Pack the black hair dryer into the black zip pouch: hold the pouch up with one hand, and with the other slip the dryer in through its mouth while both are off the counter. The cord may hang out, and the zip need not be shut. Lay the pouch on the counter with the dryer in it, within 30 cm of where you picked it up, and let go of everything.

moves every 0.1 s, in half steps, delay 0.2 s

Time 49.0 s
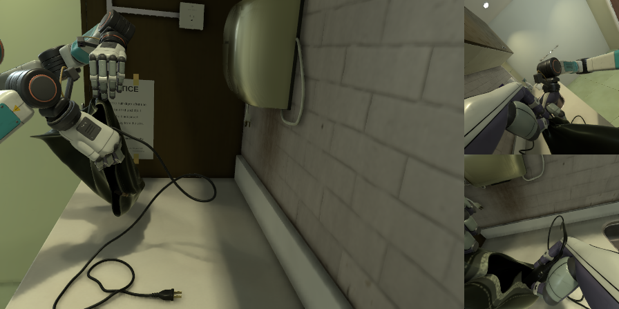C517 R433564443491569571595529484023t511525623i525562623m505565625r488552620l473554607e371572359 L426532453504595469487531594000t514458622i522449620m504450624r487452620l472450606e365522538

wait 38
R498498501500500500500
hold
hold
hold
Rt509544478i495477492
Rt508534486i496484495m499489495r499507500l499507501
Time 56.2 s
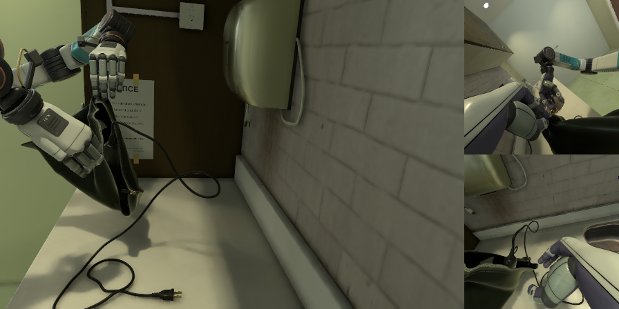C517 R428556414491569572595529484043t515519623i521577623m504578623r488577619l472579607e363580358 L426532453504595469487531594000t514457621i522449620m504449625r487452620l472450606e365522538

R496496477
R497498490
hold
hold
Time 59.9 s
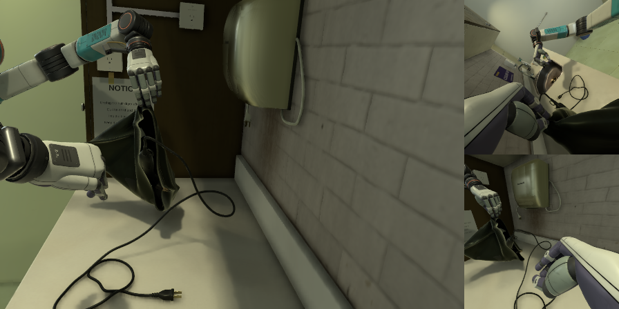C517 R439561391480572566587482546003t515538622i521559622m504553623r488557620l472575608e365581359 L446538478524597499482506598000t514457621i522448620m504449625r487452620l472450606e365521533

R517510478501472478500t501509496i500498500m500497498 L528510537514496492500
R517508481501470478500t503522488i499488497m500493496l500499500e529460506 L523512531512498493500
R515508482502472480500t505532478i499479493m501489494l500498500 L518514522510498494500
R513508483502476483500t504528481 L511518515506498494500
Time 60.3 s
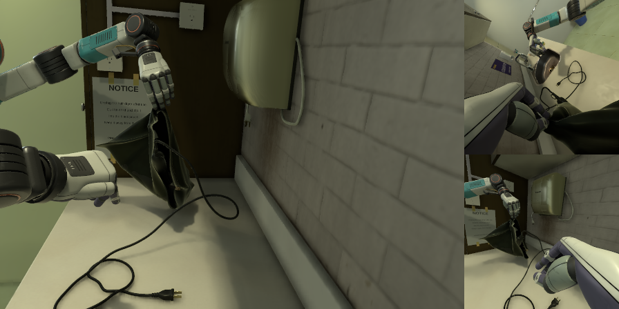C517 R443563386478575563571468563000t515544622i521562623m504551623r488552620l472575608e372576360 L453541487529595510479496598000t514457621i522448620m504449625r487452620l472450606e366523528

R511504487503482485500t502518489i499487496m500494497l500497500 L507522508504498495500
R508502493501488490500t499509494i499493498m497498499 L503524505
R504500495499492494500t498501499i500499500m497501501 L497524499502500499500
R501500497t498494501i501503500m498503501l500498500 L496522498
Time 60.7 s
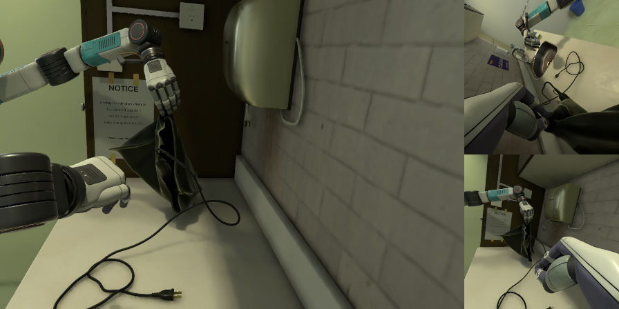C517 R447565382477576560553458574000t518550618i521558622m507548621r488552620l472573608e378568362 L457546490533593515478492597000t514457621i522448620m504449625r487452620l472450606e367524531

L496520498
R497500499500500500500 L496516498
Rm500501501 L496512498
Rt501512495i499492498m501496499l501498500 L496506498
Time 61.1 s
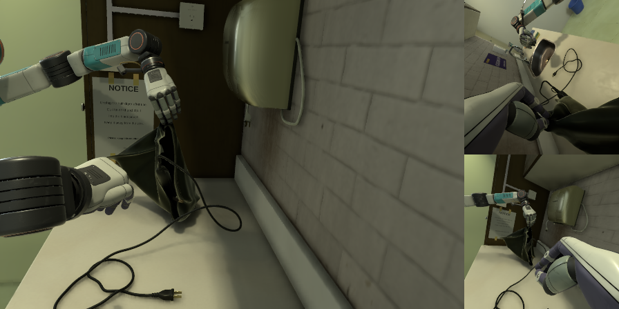C517 R447565382477577559549457576000t516547619i521560622m504549622r488552620l472570608e380566363 L457552490533593516478491597000t514457621i522448620m504449625r487452620l472450606e367526535

Rt498493503i500499500m501501501 L497502499e498496501
Rt498495503i500497499l500495500 Le499494498
Rt498495503i500496499l500495500
Ri500497499l500495500
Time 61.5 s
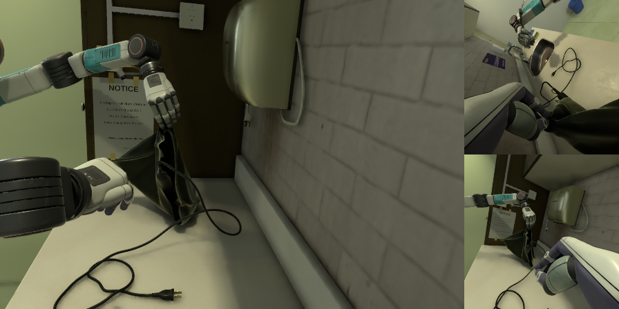C517 R447566381477577559549457576000t516547619i521558622m504550623r488552620l473568608e380566363 L457555490533593516478491597000t514457621i522448620m504449625r487452620l472450606e367527537

Ri500503501l500495500
Rt499501500i500501500l500496500
Ri500503501l500496500
Rl500496500
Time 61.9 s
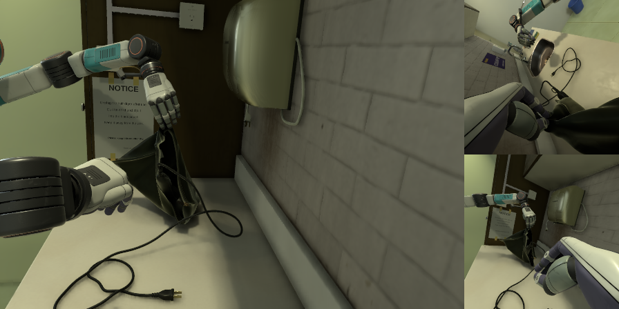C517 R447566381477577559549457576000t515543622i521556621m504551623r488552620l472562608e380566363 L457555490533593516478491597000t514457621i522448620m504449625r487452620l472450606e367527537

Rl500495499
Ri500498499l500495499
Ri500496499
Rt499498500i500497499l500499500
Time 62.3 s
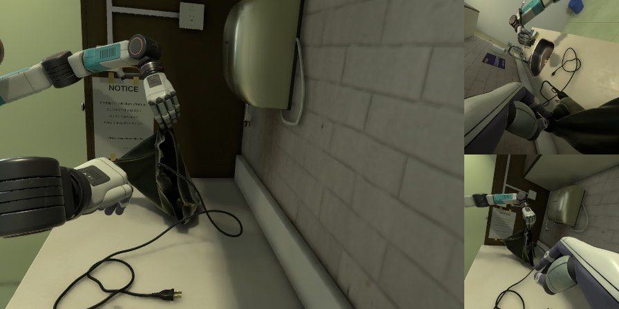C517 R447566381477577559549457576000t515543622i521559622m504552623r488552620l472557607e380566363 L457555490533593516478491597000t514457621i522448620m504449625r487452620l472450606e367527537

Ri500503501
Ri500503501 L496498498
R499500503499498498500t499498501 L496500493
R499502505i500498500 L494502490498498501500
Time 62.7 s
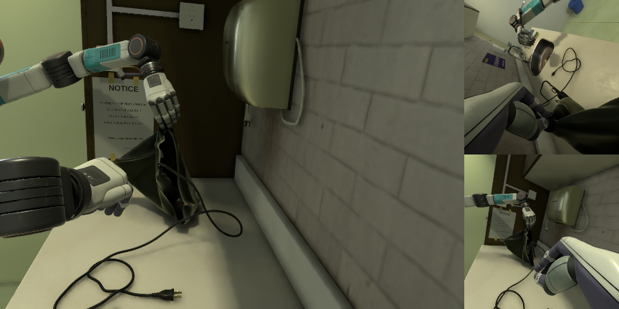C517 R447566381477577559549457576000t514542621i521556621m504551623r488552620l472554607e380566363 L457555490533593516478491597000t514457621i522448620m504449625r487452620l472450606e367527537

R498504508498498497500t499499500i500496499 L491504484
R499508510498496492500i500495499 L486508480498496504500
R498510513497494490500t500500499i500496499 L484512472498496504500
R499512514495496491500t501500500i500496499 L484514468498496504500
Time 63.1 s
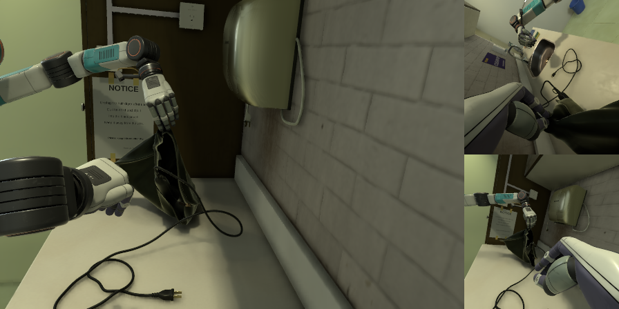C517 R447566383477578558547457577000t514541622i521557622m504551623r488552620l472554607e379566363 L456556488532593515477492597000t514457621i522448620m504449625r487452620l472450606e367527538

R500512516495496491500t502512495i499495498m500496498 L480518465496496505500
R499512514495494491500t505527486i499488495m500492495 L480520465494496506500e497496502
R499512514495494491500t507537475i498481491m501488493 L479520468494496506500
R500512516495494491500t505528483i499485493m501491495 L478520466495494503500
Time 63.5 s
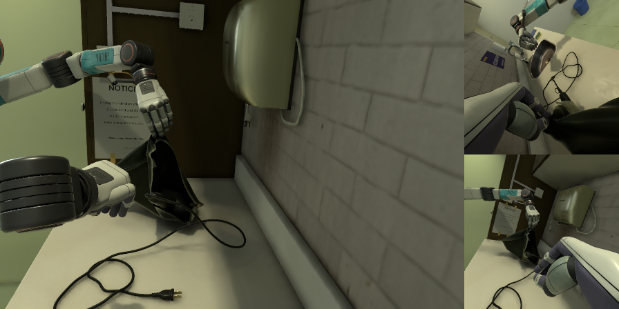C517 R448569386481582555541456580000t514542621i521552620m504551623r488552620l472554607e378568362 L452559481528595514474494596000t514457621i522448620m504449625r487452620l472450606e367527538

R498512517495496491500t503517491i498490496m501495498 L474524464493494504500e503512512
R498512517494496490500t502507496i500494498m501498499 L474526464493494504500e506518510
R500512516495494491500t501498500i503498499m500501500 L474528464494494506500e503510505
R499512514495494491500t500496501i501500500m500501501 L474528464494494506500e501504502
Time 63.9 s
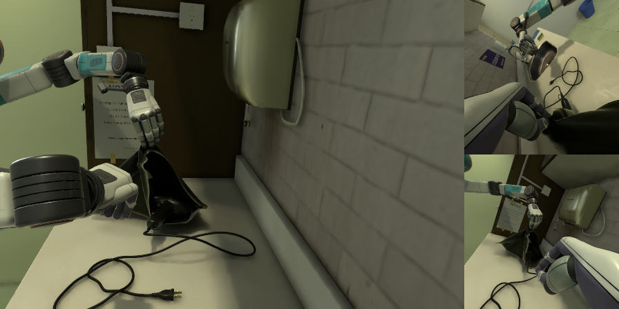C517 R448572389484585550535457584000t513548619i519555621m503549622r488552620l472554607e377569362 L447565473524596511470497595000t514457621i522448620m504449625r487452620l472450606e367527540

R499512514497494490500t500496501 L474530464491496505500e502506503
R500512516497496490500 L475534468491496505500e505518509
R500512516495496491500i500499500 L474536471493494504500e506522510
R500512516495494491500 L473540474493494504500e506522510
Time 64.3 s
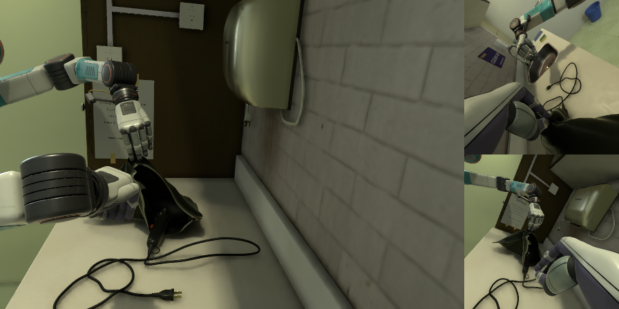C517 R448576392488588546528458587000t514545619i522556621m503550623r488552620l472554607e376571362 L441572465520598507466501594000t514457621i522448620m504449625r487452620l472450606e367529541

R500512516494494490500 L474540476491494505500e507528512
R498514517494494490500t499500500 L474544478492494507500e507532512
R498514517495494491500m500500499 L475546480494494506500e505534513
R500512516495496491500m501500499 L475546480493494504500e507538512
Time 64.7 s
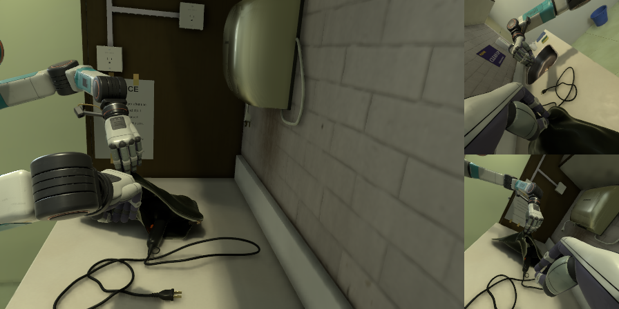C517 R449579396493590542521460589000t515544620i522555621m503550623r488552620l472554607e376572362 L436581458516599502461505592000t513457621i522448620m504449625r487452620l472450606e369534543

R499512514495496491500i500499499 L475548485491494505500e507538512
R499512514497494490500 L479546492491496505500e506540515
R497512515497494490500i500498500m500499500e499502498 L481544495493496504500e505548516
R499510514495496491500e497504499 L484544500495496503500e503554517
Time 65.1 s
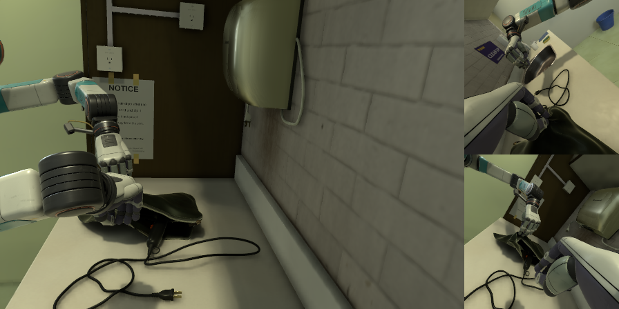C517 R449582399497592538515463592000t514544620i522555621m504551622r488552620l472554607e375573361 L430592454512599497457508590000t513456621i522448620m504449625r487452620l472450606e370542546

R500508512496496493500i499498500 L486544504495496503500e499548519
R500506512 L490546511493496504500e498546517
R499496503501502502500 L500498504500500500500
hold
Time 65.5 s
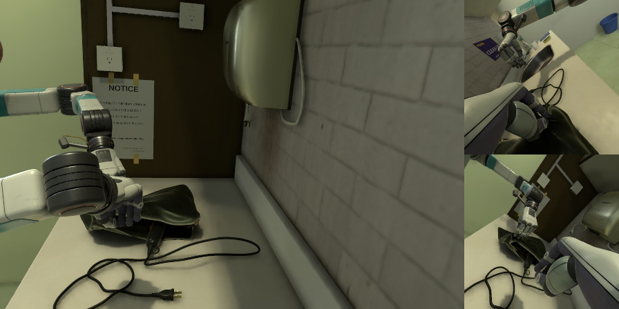C517 R449585402502593535509465593000t514544620i522555621m504550623r488552620l472554607e374574361 L426600453510599493455510589000t513456621i522448620m504449625r487452620l472450606e371552549

hold
hold
hold
L499500498
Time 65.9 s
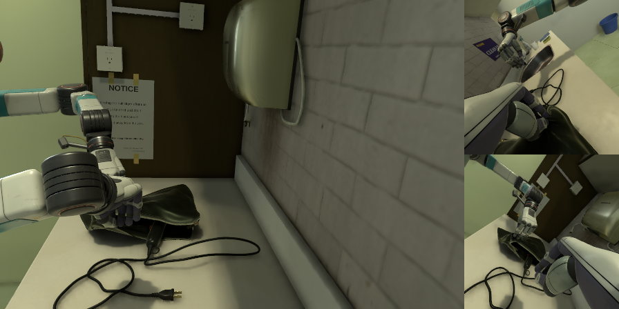C517 R449584402501593536510464593000t514544620i521554621m504550623r488552620l472554607e374574361 L426600453510599494455510589000t513456621i522448620m504448625r487452620l472450606e371552548

L498500492
L497500488
L496498486
R499498498
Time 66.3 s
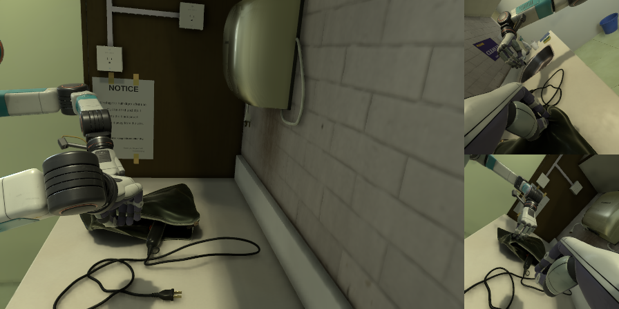C517 R449584402501593536510464593000t514544620i521554621m504550623r488552620l472554607e374574361 L426601452510599493455510588000t513456621i522448620m504448625r487452620l472450606e371551548

hold
hold
hold
hold
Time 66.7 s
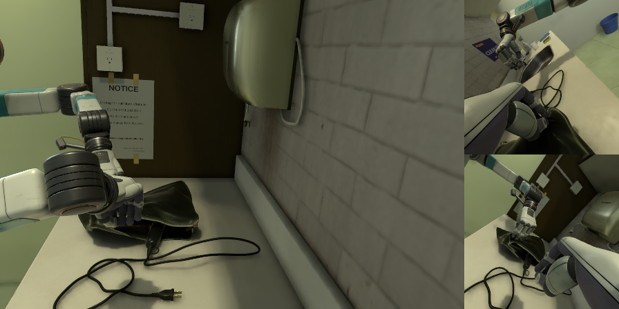C517 R449584402501593536510464593000t514544620i521554621m504550623r488552620l472554607e374574361 L426600450510599494455510589000t513456621i522449620m504448625r487452620l472450606e371551546

R501502506500498500500 L500502500
R505508513500496500500 L502504499503500501500
R511516519502494499500 L506510499505498501500
R516524528504492500500 L511516498507496500500e505514485
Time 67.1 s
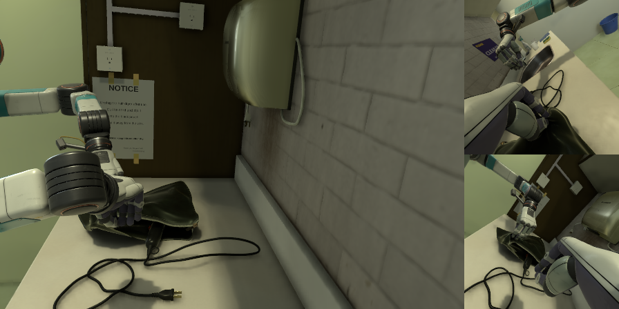C517 R449585402501593536509464593000t514544620i521554621m504550623r488552620l472554607e374574361 L426601450510599494455510589000t513456621i522449620m504448625r487452620l472450606e371551546

R522536542506486499500 L512520497509496499500e506520483
R530542555506484499500 L512522497509498499500e507514477
R532546555506484499500 L512522500511498498500e505510481
R531546554506482499500 L508526502511498498500e504520486
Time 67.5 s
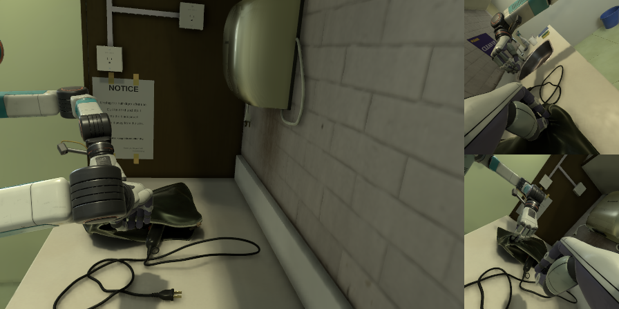C517 R453590409499592539502462592000t514544620i521554621m504550623r488552620l472554607e378570363 L428604450509600499453505588000t513456621i522448620m504448625r487452620l472450606e372554543

R530546555508484498500e559456542 L507526505508498498500e501528490
R527544554506486499500e557476546 L508526509507498496500e501522497
R521542548506488499500e550496542 L505526509507498496500e501522497
R516536539503490498500e536514534 L502526508507498496500e501528497
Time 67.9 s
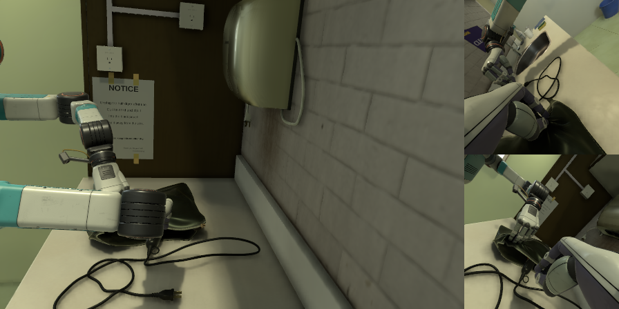C517 R460600421494590543490457590000t514544620i521554621m504550623r488552620l472554607e390559370 L430610451510599506452499587000t513456621i522448620m504448625r487452620l472450606e373558540

R509534532502492499500e526522524 L502526508507498496500e501524497
R504536527503496501500e518522519 L501524506505500497500
R502534527e509520511 L501520506503500498500
R500532523e507516508 L500518504503500498500e499518498
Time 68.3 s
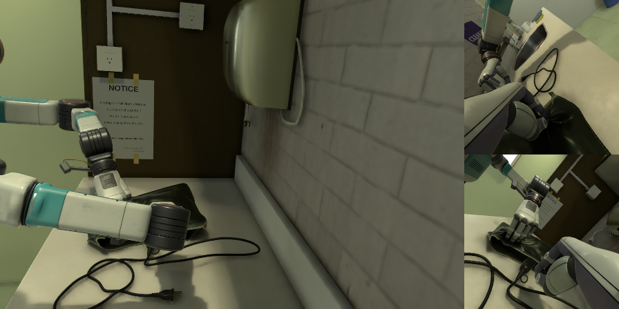C517 R464609431491589545482454587000t514544620i521554621m504550623r488552620l472554607e400561378 L432616453513598512450496587000t513456621i522448620m504448625r487452620l472450606e373563539

R497528518e504512507 L498516501e500528496
R496522514e503510505 L500514500e499524498
R497514511e502508503 L500512500e501516497
R499508505e501504502 L498510501
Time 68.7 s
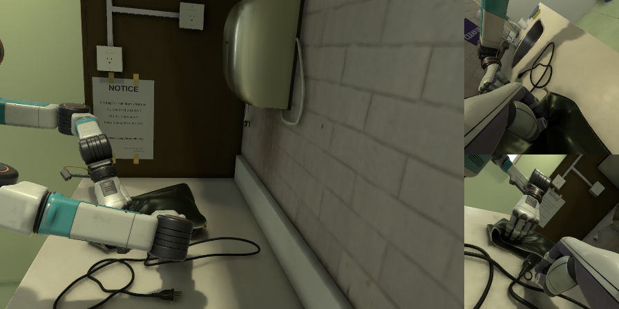C517 R464616436490588546482453587000t514544620i521554621m504550623r488552620l472554607e402564380 L432620454514598514450495587000t513456621i522448620m504448625r487452620l472450606e373567539

R499504503e501502502 L498510501
Re500504500 L498508501
hold
L497506499
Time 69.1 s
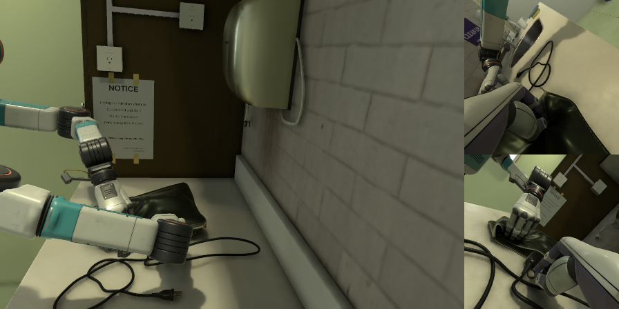C517 R464619438490588546482453587000t514544620i521554621m504550623r488552620l472554607e402565381 L432622454515598514450495587000t512456621i522448620m504448625r487452620l472450606e373570539

hold
hold
hold
hold
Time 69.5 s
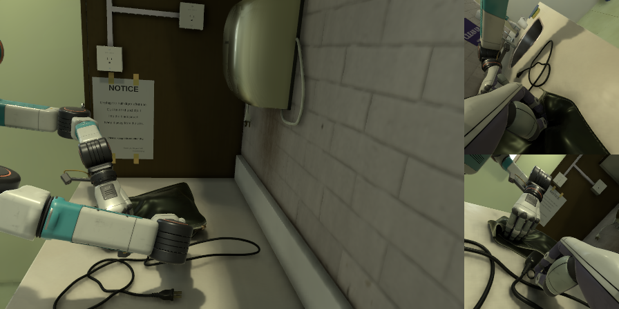C517 R464619438490588546482453587000t514544620i521554621m504550623r488552620l472554607e402566381 L432623454515598514450495587000t512456621i522448620m504448625r487452620l472450606e373570539

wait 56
R498500501
R498504501
R498508501
R497510502
R496512505t501513494i499491497m500495498e500512500
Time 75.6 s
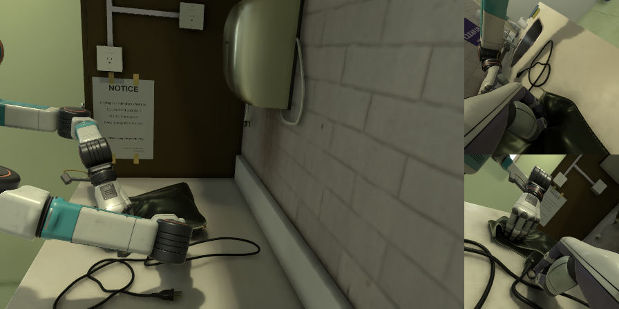C517 R464619438490589546482453587000t514544620i521554621m504550623r488552620l472554607e402566381 L432623454515598514450495587000t512456621i522449620m504448625r487452620l472450606e373570539

R495514507t503526485i499483493m501491495e497514499
R493514511t504531479i499479491m501489494
R493510516t504526483i500481492m501490495
R493508520t503518489i503486495m499493496
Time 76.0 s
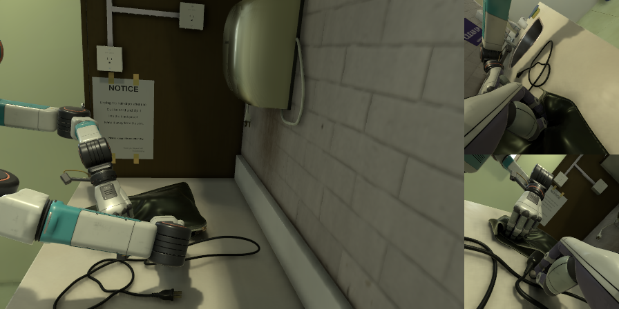C517 R463621439491588546482453587000t514548618i520554621m504550623r488552620l472554607e401568381 L432623454515598514450495587000t512456621i522449620m504448625r487452620l472450606e373570539

R492508521t501510494i502492497m499495498
R492506521500498500500t500500499i500498499m502499499
R490506522t501511494i497493497m502496498
R489506525t504525484i497483492m501491495
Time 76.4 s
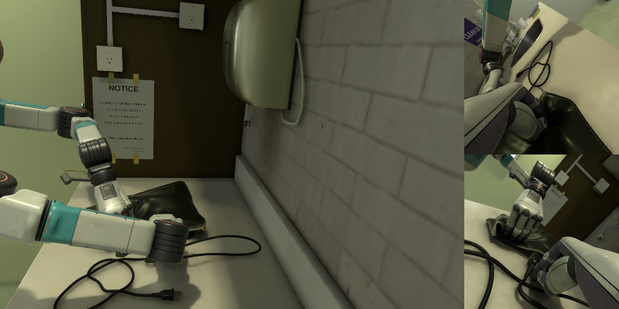C517 R462621442491588546482453587000t514550617i524551620m502549622r488552620l472554607e401568380 L432623454515598514450495587000t512456621i522449620m504448625r487452620l472450606e373570539

R489506525t505528482i497481491m501490494
R491506524t506526483
R493504523t506521488i500485493m503488495r500496500l500496499
R493504523t504516492i499488495m501489496
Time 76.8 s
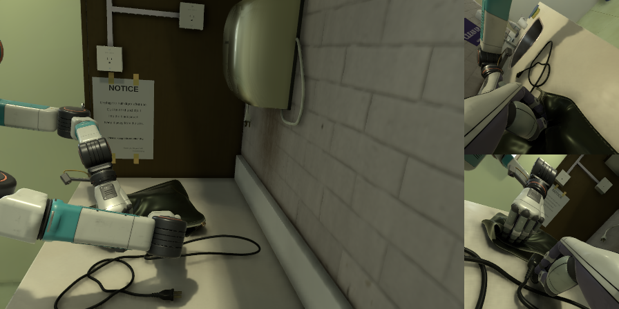C517 R460621446491588546481453586000t512552616i520552620m502551623r488552620l472554607e401568380 L432623454515598514450495587000t512456621i522449620m504448625r487452620l472450606e373570539

R493502523t503511495i499490496m500490496
R491502524t502507498i499492498m499492497
R492504526t502501500i498496498m501494497
R491504524t502498502i498497499m500494498
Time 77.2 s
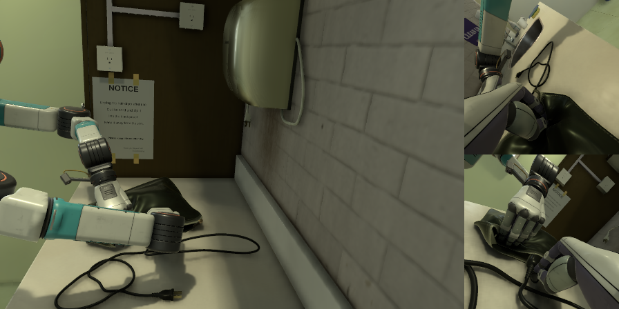C517 R459621450490588546481453586000t514553617i522552620m504551624r488548620l472550606e401568380 L432623454515598514450495587000t512456621i522449620m504448625r487452620l472450606e373570539

R493502523t502499502
R492502521
R492502518t502499502i499496499m501499498r500504500l501503501
R495500512
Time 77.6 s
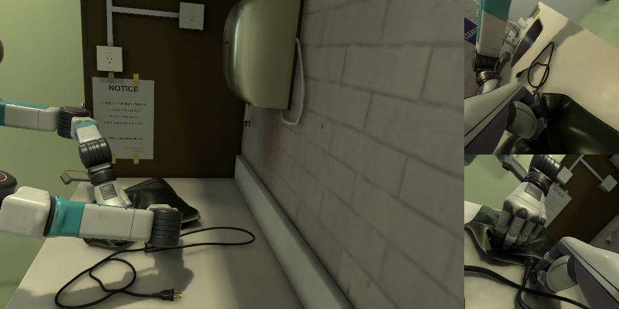C517 R458621455491588546481453586000t513551618i522554621m503551624r488548620l472550606e401568380 L432623454515598514450495587000t512456621i522449620m504448625r487452620l472450606e373570539

Rt502498501
Rt503501500i499494498m501496498l500501500
R498498501t503505498i499492497m501491497r500496500l500497499
Rt503506497i499491497
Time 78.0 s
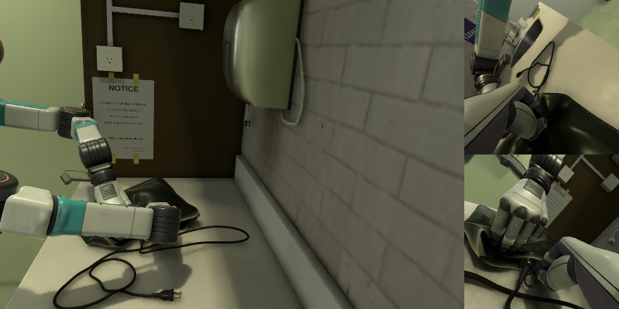C517 R456621458490588546481453586000t513552619i522555621m503553624r488551620l473553607e401568380 L432623454515598514450495587000t512456621i522449620m504448625r487452620l472450606e373570539

R500500500t503507497i498490497m501491497
Rt503508496i498490496m502491496
Rt504509495i498490496
Rt504510495i499489496m502491496
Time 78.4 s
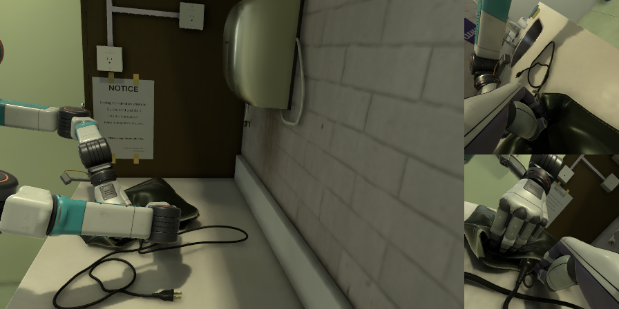C517 R456621458490588546481453586000t514552618i522554621m503551624r488548620l473550606e401568380 L432623454515598514450495587000t512456621i522449620m504448625r487452620l472450606e373570539

Rt504511494i499488495m501490495
Rt504512493i498487495
Rt504513493i497487495m501490495
Rt504514492m502490495
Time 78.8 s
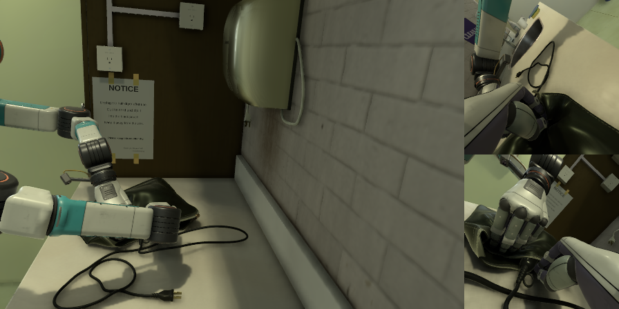C517 R456621458490588546481453586000t514552618i523554621m504551625r488547620l473550606e401568380 L432623454515598514450495587000t512456621i522449620m504448625r487452620l472450606e373570539

Rt505515492i498486495
Rt505515491i499486494m503489494
Rt506516490i499486494
Rt505517490i498485494m502488494
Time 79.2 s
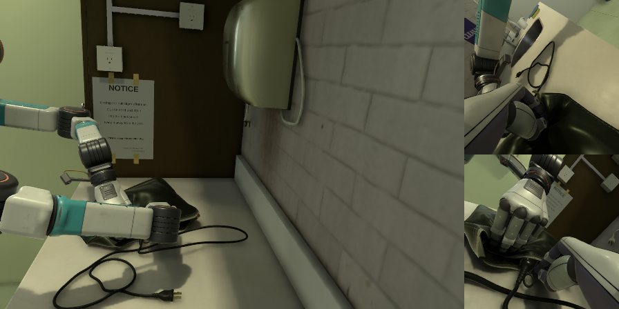C517 R456621458490588546481453586000t513553618i521553621m502551624r488547620l473550606e401568380 L432623454515598514450495587000t512456621i522449620m504448625r487452620l472450606e373570539

Rt503519489m499487494
Rt502520488i495483493m498487494
Rt502521487
Rt504522486i494486493m500487493
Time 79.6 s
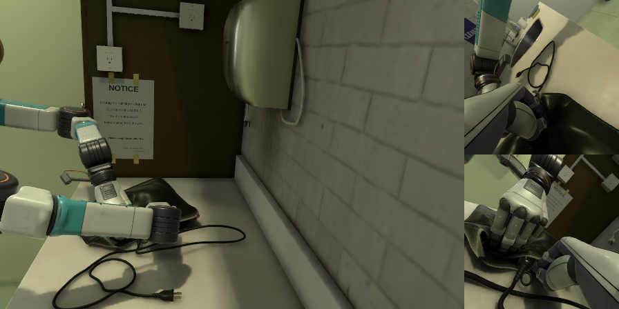C517 R456621458490588546481453586000t518553618i527551620m508550624r488547620l473550606e401568380 L432623454515598514450495587000t512456621i522449620m504448625r487452620l472450606e373570539

Rt507522485i498483492m503488493
Rt502491504i501501500m502499499r500502500
Rt499489504m500502499r500504500l500503501
Rt499489503i500501500m499501499
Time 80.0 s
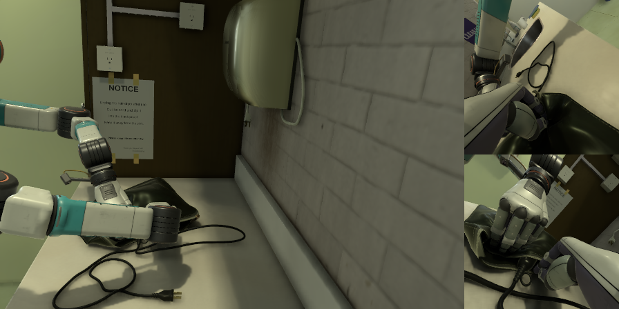C517 R456621458490588546481453586000t515555618i523551620m504550624r488547620l473550606e401568380 L432623454515598514450495587000t512456621i522449620m504448625r487452620l472450606e373570539

Rt503518489i497485494m501488495r500498500l500499500
Rt506527481i497479491m502485493r500497500
Rt506527481m503486493
Ri497483491
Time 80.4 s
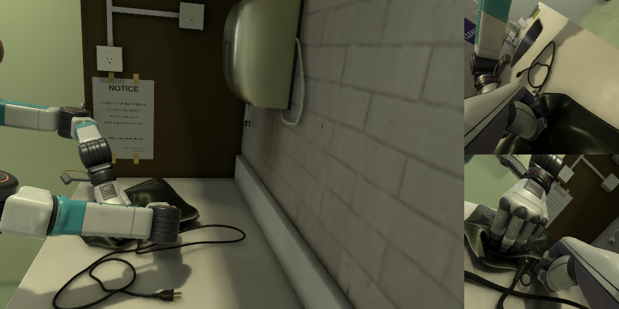C517 R456621458490588546481453586000t514553617i524552620m503550623r488550620l472552607e401568380 L432623454515598514450495587000t512456621i522449620m504448625r487452620l472450606e373570539

Ri499483491
Rt501489505i502502501m501499499r500501500l500501500
Rt501492503i502501500m501501498r500504500l500504501
Rt500488504i502502501m501502499
